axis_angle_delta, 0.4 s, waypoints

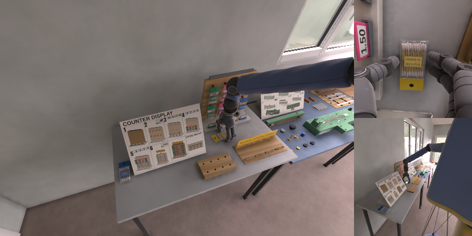R 762 -357 803, 0 -5 -100, -95 -32 1, 57, tips 0 -39 177, 15 37 179, -15 42 178. Base. Camera 138 -13 1592, 71 -5 -70, -8 -100 0

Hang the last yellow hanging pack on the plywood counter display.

position: 0.1 -0.1 1.1; rotation: -0.09 -0.97 -0.21 0.6; gripper: 3.7; thumb: 0.0 0.8 -0.2; index: 0.0 -0.7 -0.2; middle: 0.0 -0.7 -0.1
base: 0.0 0.0 0.0
